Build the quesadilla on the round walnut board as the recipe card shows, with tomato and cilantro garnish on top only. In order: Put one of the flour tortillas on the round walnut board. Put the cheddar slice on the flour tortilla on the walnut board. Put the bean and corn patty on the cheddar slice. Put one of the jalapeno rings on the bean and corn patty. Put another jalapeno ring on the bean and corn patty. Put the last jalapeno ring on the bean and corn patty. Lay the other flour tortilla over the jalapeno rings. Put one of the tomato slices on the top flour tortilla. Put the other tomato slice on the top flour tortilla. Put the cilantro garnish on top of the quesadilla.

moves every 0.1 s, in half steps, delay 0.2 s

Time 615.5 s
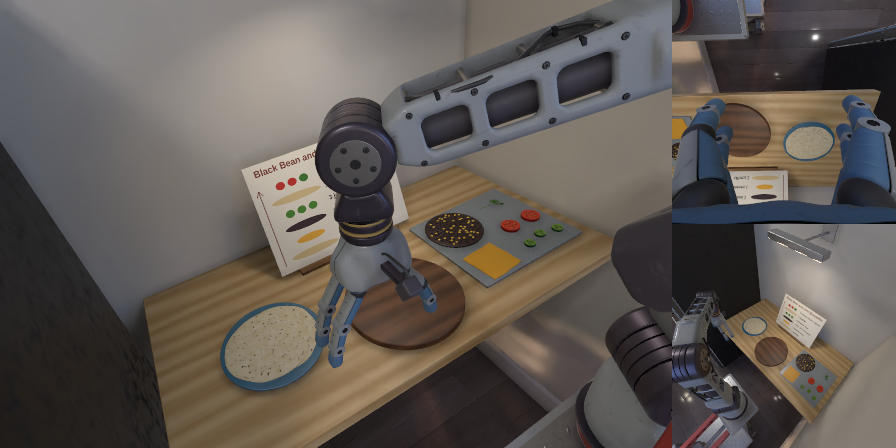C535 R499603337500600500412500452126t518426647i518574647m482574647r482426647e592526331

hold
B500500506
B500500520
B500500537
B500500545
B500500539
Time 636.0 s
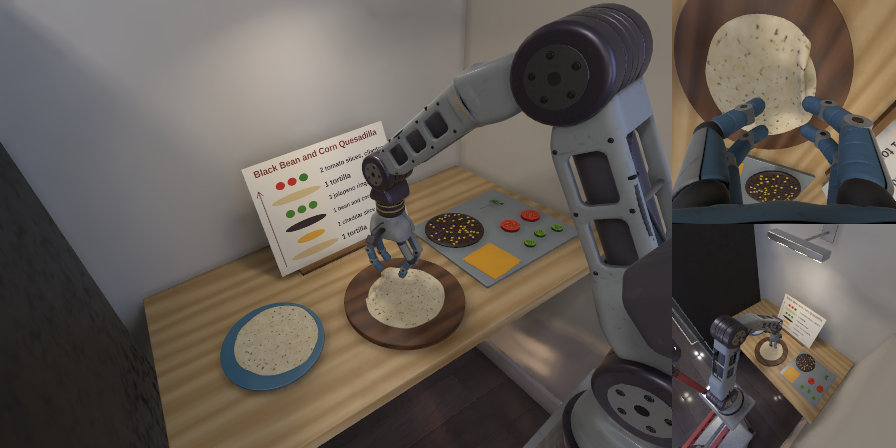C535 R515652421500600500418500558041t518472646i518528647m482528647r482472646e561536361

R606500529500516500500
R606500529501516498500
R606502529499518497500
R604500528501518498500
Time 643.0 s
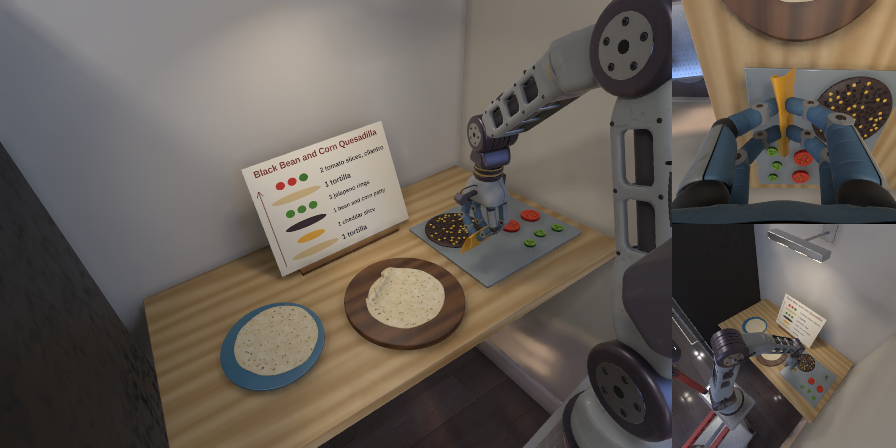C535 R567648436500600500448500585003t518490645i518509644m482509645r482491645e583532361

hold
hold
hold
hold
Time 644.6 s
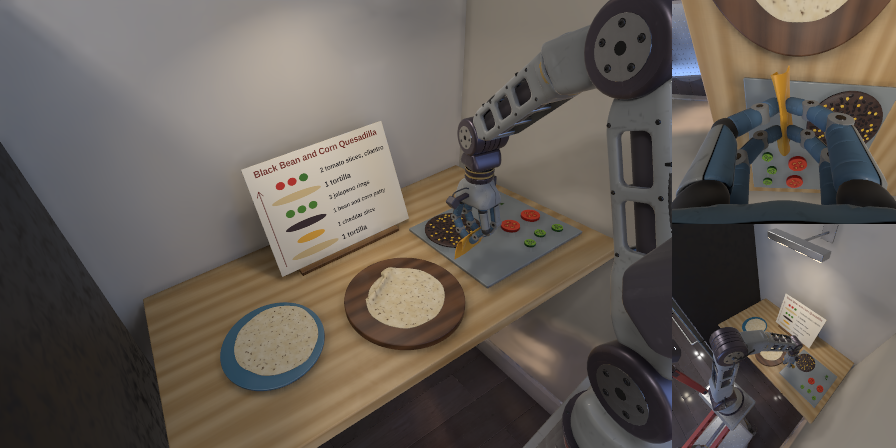C535 R559648434500600500442500582003t518490645i518509644m482509645r482491645e580532360

R396502468500474500500
R395504470499474502500
R395504470499474502500
R395502470499474502500
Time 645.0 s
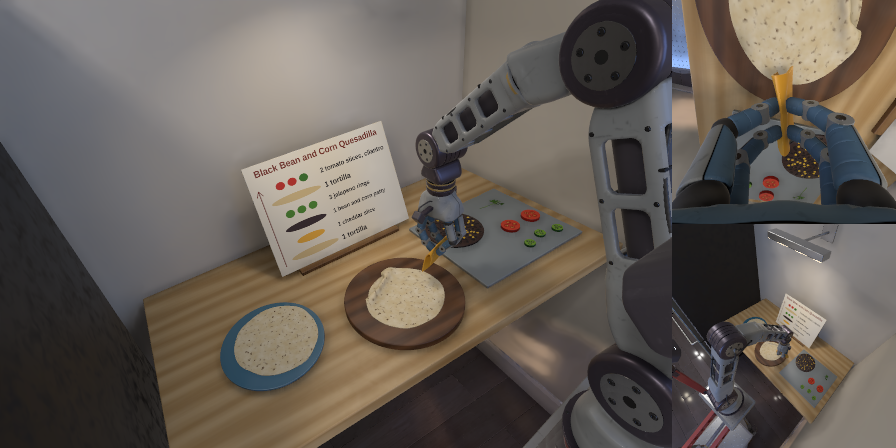C535 R535649427501600500427500568003t518490645i518509644m482509645r482491645e571533359

R399504467499476502500
R411512470499484502500
R430520473
R466530478
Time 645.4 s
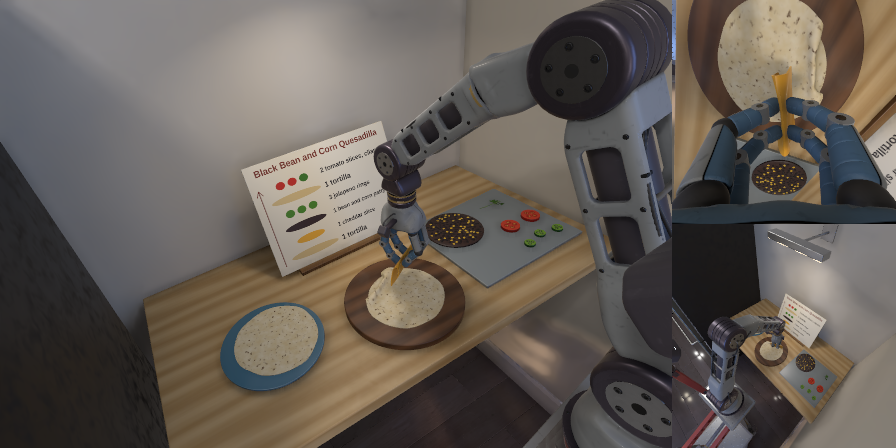C535 R517649422500600500417500556003t518490645i518509644m482508645r482491645e564535359

R501536482
R526532483
R533524482
R535520479
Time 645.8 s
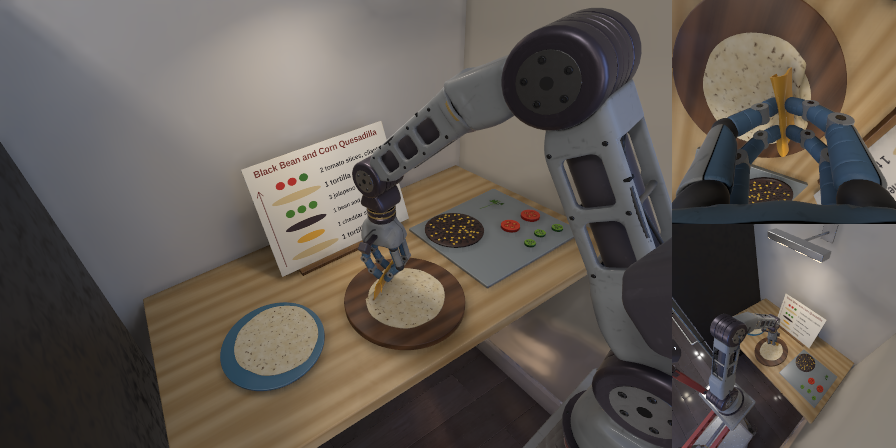C535 R509656417500600500415500553003t518490645i518509644m482508645r482491645e559537360

R533520480
R521512487
hold
hold
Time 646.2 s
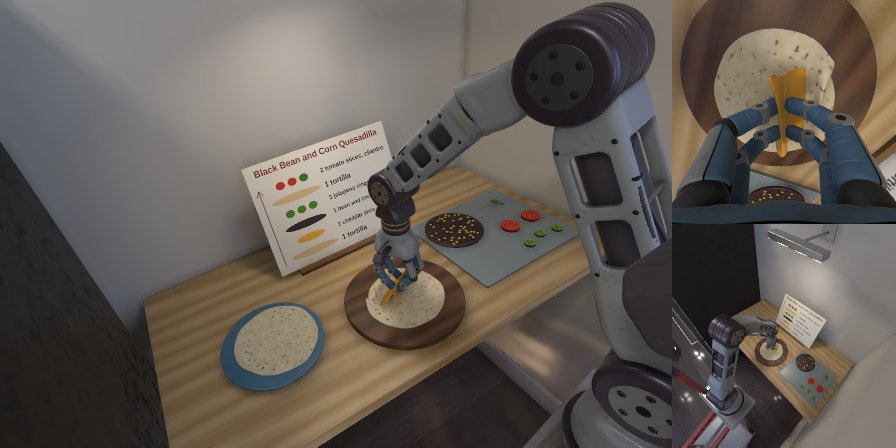C535 R515660413500600500416500554003t518490645i518509644m482508645r482491645e561536359

R500500500
hold
Rt500504498i500493497m500493497r500506497
Rt500492501i500506501m500506501r500494501
Rt500478502i500522502m500523502r500478502
Rt500473502i500529503m500529502r500472502
Ri500524502
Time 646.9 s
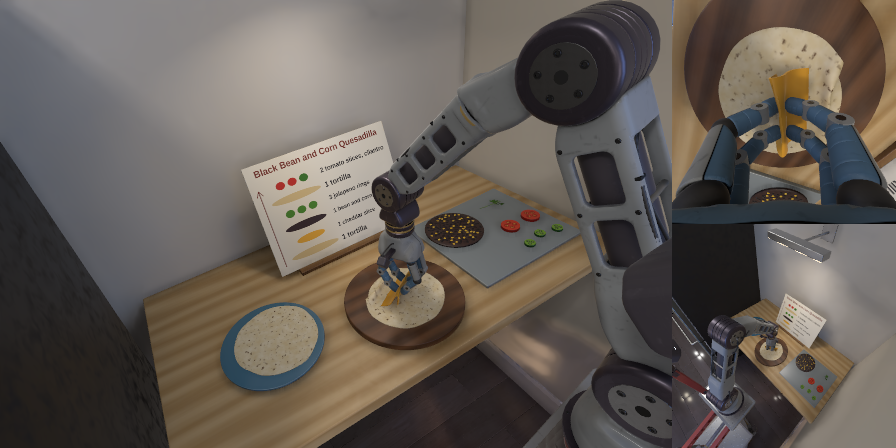C535 R516660412500600500416500554004t519489645i518509644m482509645r482490645e562535359

Ri500513500
hold
hold
hold
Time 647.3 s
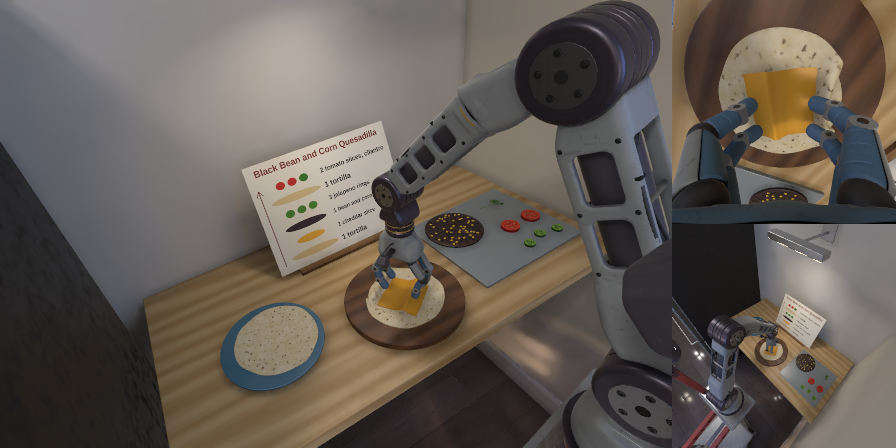C535 R516660412500600500416500553059t519462647i518537647m482537647r482463647e562535359

hold
hold
R500498500
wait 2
R499492502499500497500
R494474503497502494500
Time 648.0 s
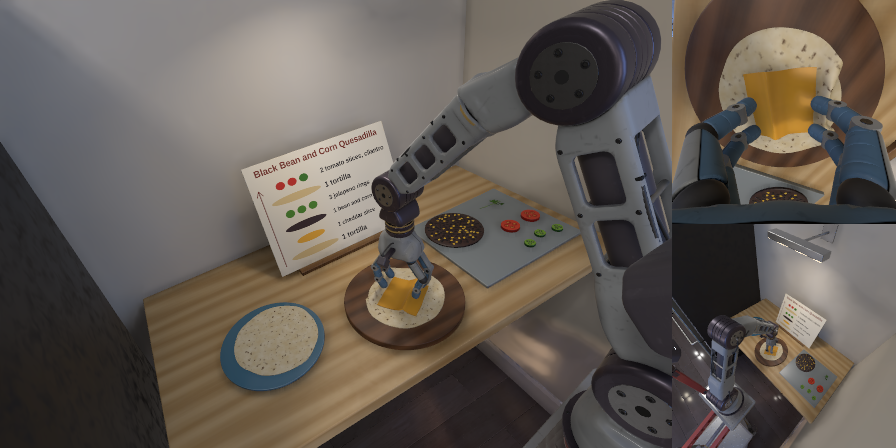C535 R516660412500600500416500553060t519462647i518538647m482538647r482462647e562535359

R484466507494502490500
R473474515493500489500
R468488519493500489500
R474494517494500490500
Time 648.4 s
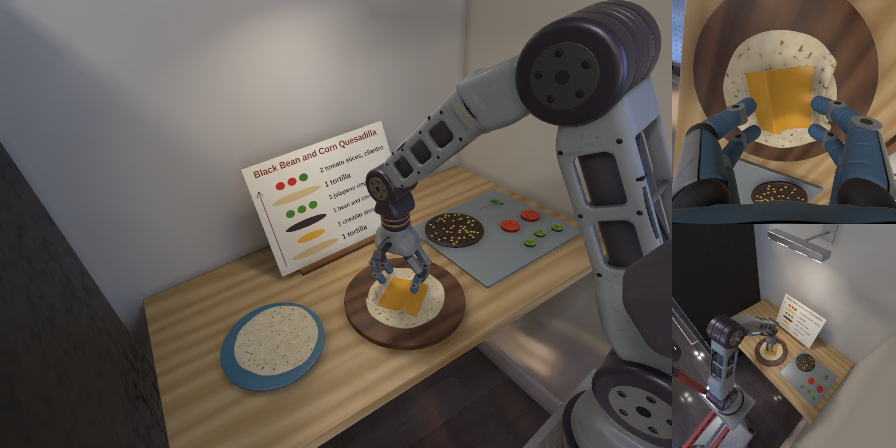C535 R515656413503600498416504554060t519462647i518538647m482538647r482462647e561535358

R484496512497500494500
R493498505
hold
hold
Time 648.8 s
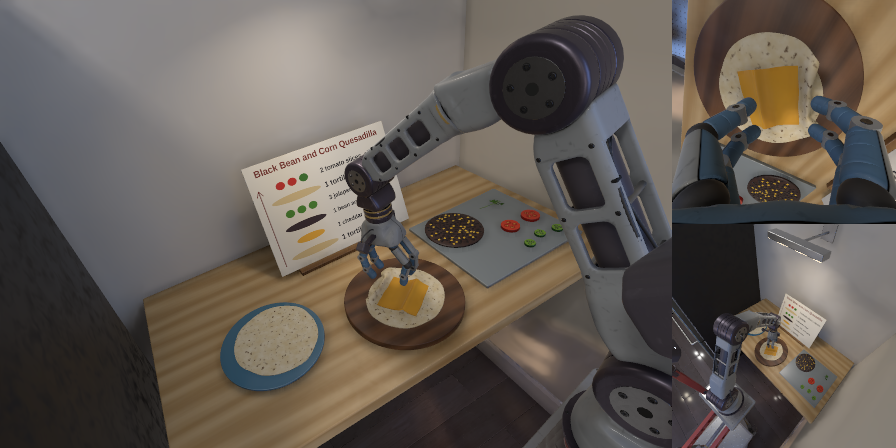C535 R510654416511599494417512554060t519462647i518538647m482538647r482462647e556539363

hold
R494526506
R489552512
R490562510
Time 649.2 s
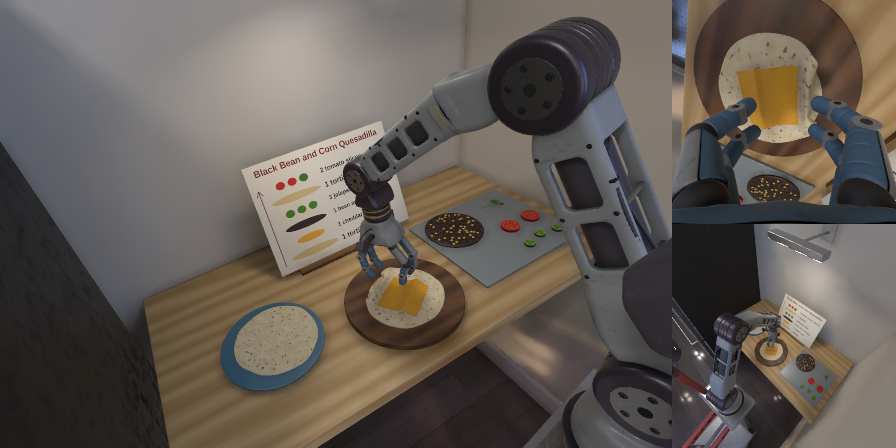C535 R509655417510599494416512554060t519462647i518538647m482538647r482462647e555539364

R495548504
R500534500
R500522500
R500512500
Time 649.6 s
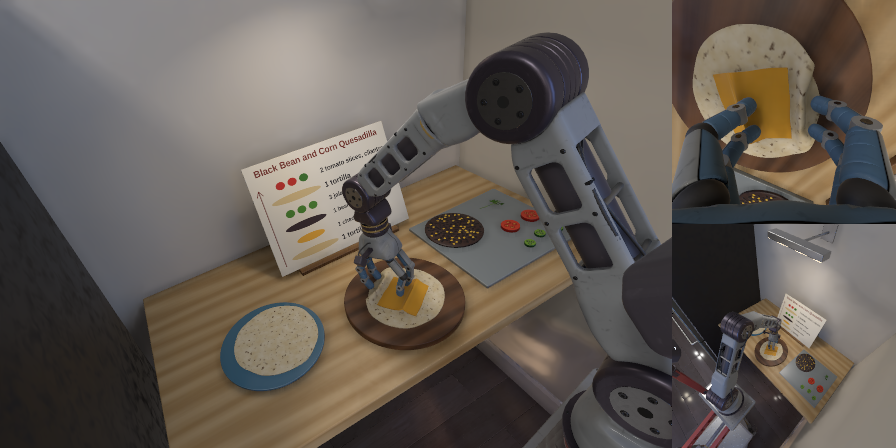C535 R508665418510599494417512554060t519462647i518538647m482538647r482462647e551543368

hold
hold
R499506502i500502501m500502501
R495504504m500503501
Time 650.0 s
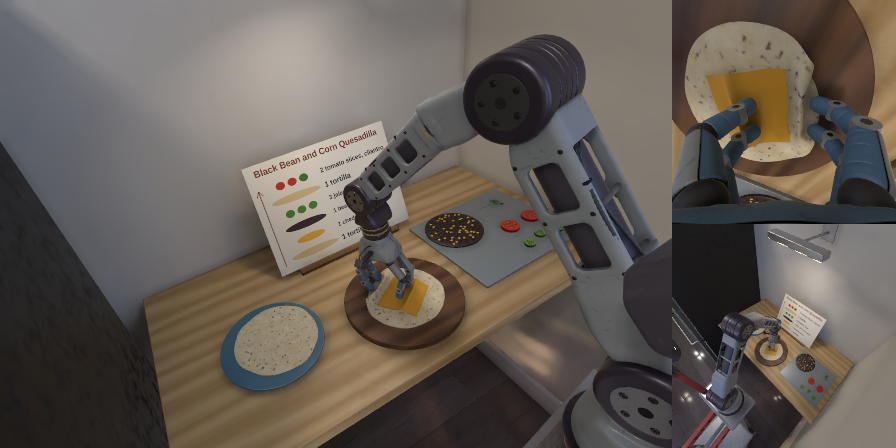C535 R507666418509599495416511554059t519462647i518537646m482536646r482462647e550544369

R489504507i500503501
R486504508m500505501
R486504508i500505501m500506501
R489504507i500506501m500507501
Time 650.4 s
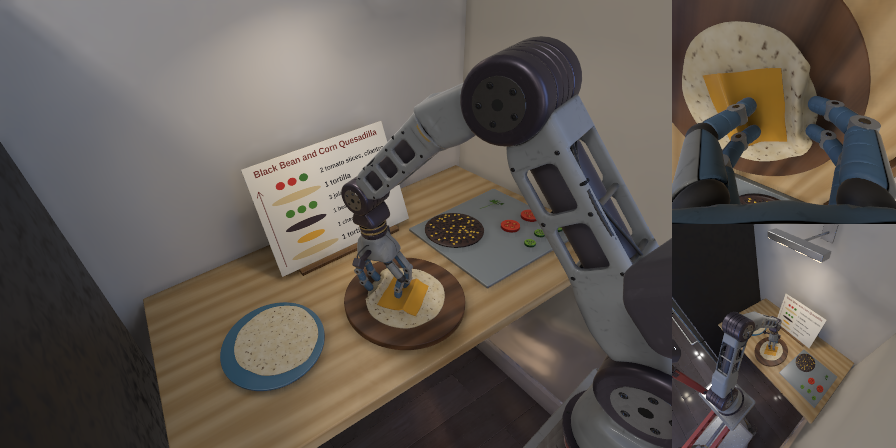C535 R506666419510599494416511554057t519462647i518535646m482535646r482462647e550544369

R493504505i500507501m500507501
Rm500508501
R497506501i500507501
Ri500507501m500508501
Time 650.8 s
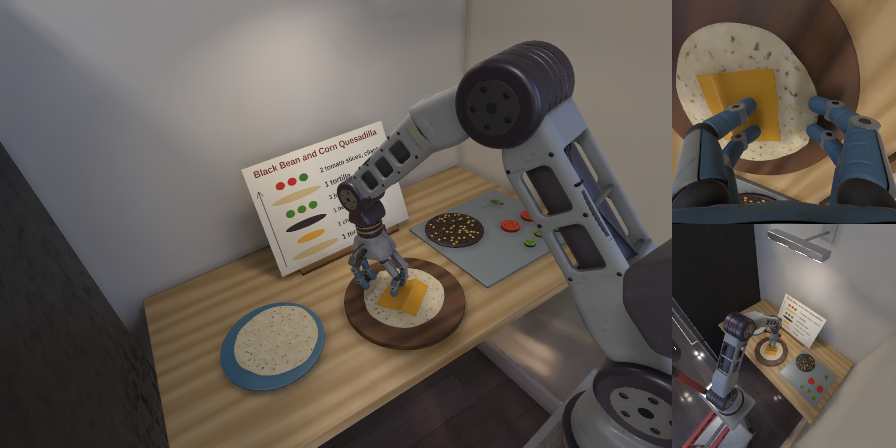C535 R504666420510599494416511554058t519462647i518536647m482536647r482462647e548545370

R498502499i500508501
R500482500m500509501
R503458502498502499500i500507500m500508500
R518440513500504500500i500500499m500500499
R538438526502508501500i500496499m500495499
R565456544502514504500i500495500
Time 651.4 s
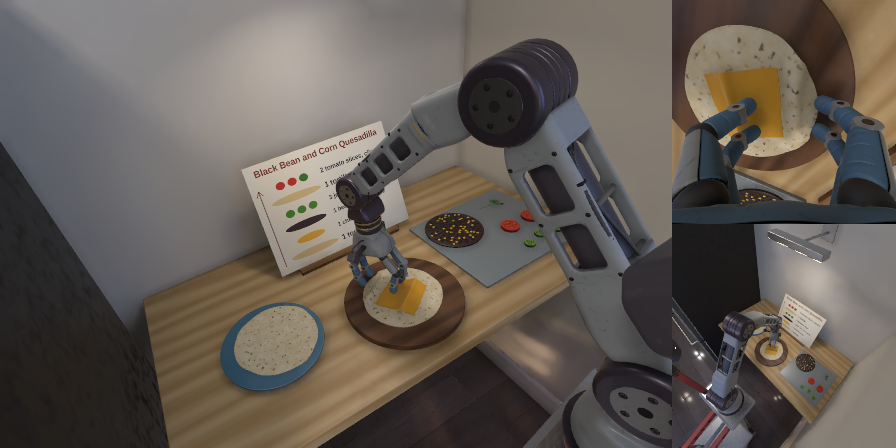C535 R505660421510599494417512554066t519462647i518543647m482544647r482462647e551543368

R581476556504518505500m500496500
R591490562504520505500i500498500
R591492562507522504500
R593494563507522504500
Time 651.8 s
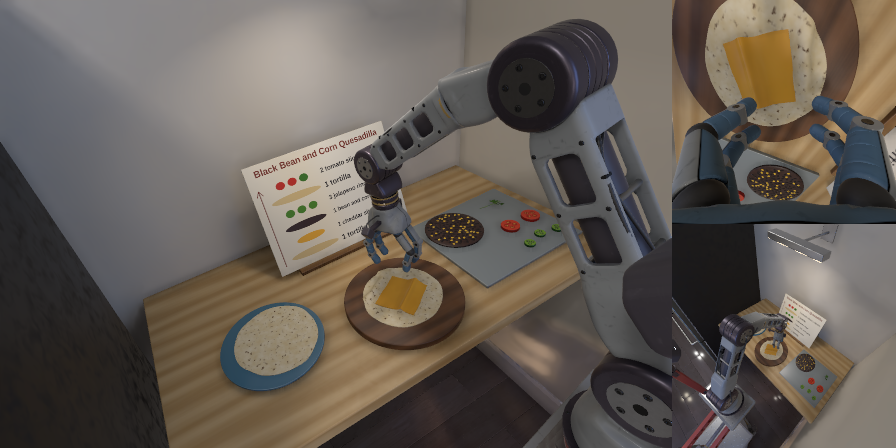C535 R518653430507600495423508563061t519462647i518539647m482539647r482462647e561540369

R591492562507522504500
R593492563506522506500
R591492562506522506500
R593494563507522504500
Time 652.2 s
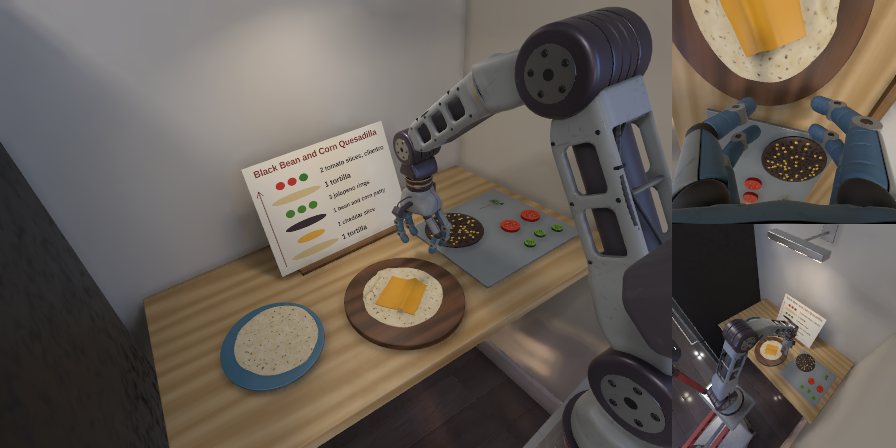C535 R537651442503600498433503574060t519462647i518538647m482538647r482462647e570539372

R590494561505520503500
R581494556505518503500
R568494546505516503500
R550496533503512502500
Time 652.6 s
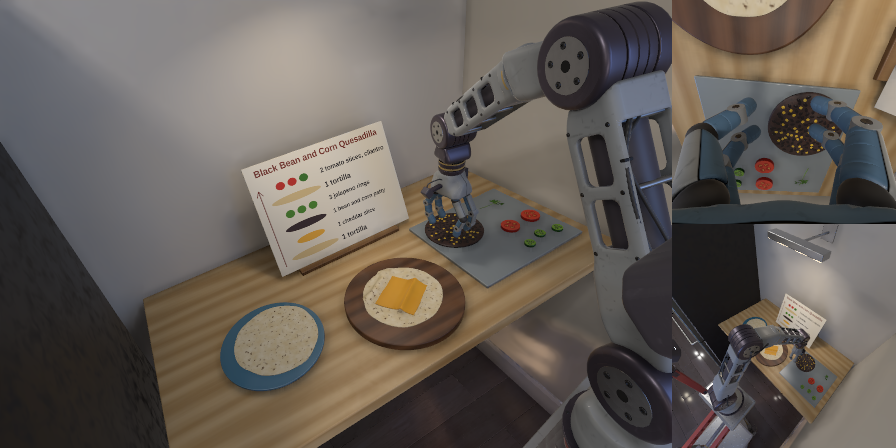C535 R556650455499600502445498583060t519462647i518538647m482538647r482462647e578540376

R533498523502508501500
R516500512
hold
hold
